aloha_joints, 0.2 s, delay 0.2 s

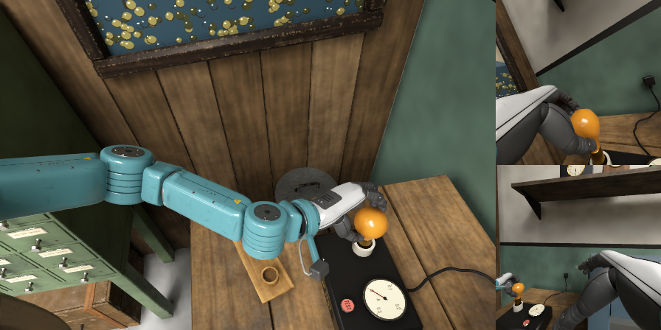R joints 16 17 -15 140 20 -68 52, 454 -91 338, 41 68 -60, 89 -18 41, 96, tips 15 -12 123, 21 106 124, 4 106 125. L joints 48 33 -55 84 -12 -60 99, 665 263 186, 60 -5 -80, -68 -56 -47, 51, tips 15 -11 124, 21 -77 125, 4 -75 125. Torso joints 429. Camera 466 -2 724, -1 64 -77, 98 -13 -12
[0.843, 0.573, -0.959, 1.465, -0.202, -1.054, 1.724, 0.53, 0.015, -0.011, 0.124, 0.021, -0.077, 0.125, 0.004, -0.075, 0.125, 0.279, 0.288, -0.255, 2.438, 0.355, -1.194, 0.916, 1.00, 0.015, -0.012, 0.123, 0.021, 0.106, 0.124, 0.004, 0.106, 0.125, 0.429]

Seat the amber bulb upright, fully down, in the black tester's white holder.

[0.830, 0.564, -0.960, 1.443, -0.224, -1.036, 1.740, 0.38, 0.015, -0.032, 0.122, 0.020, -0.063, 0.123, 0.004, -0.067, 0.123, 0.279, 0.288, -0.255, 2.438, 0.355, -1.194, 0.916, 1.00, 0.015, -0.012, 0.123, 0.021, 0.106, 0.124, 0.004, 0.106, 0.125, 0.429]
